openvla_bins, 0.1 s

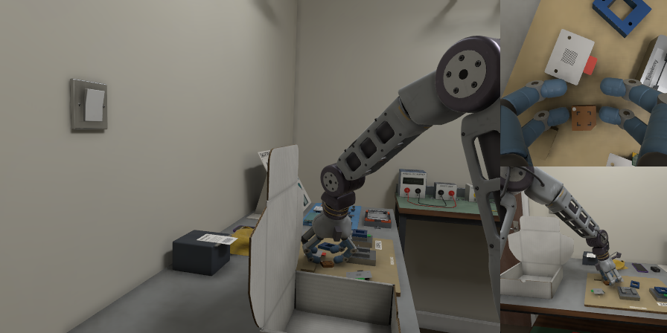R 197 241 1000, -6 86 51, 100 2 9, 34, tips 18 -24 130, 18 25 131, -18 25 131, -18 -25 130. Camera 360, 2 -99 -10

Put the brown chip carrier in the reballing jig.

128 128 128 128 128 128 33 128 130 128 128 125 128 128 125 128 128 130 128
